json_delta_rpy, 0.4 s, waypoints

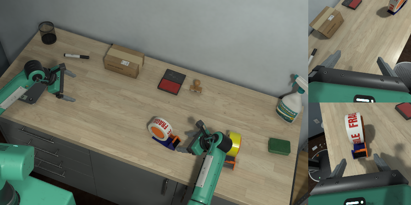R 654 -392 81, 16 68 -71, 97 -24 -1, 82. L 674 154 175, 42 -49 -76, -89 -40 -23, 110. Camera -157 -453 1475, 56 15 -81, 34 -94 6

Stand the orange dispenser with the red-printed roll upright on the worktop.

{"right": {"position": {"x": -3.3, "y": -16.1, "z": 41.0}, "rotation": {"roll": 0.0, "pitch": 0.1, "yaw": 0.1}}, "left": {"position": {"x": 0.1, "y": 0.1, "z": 0.1}}}
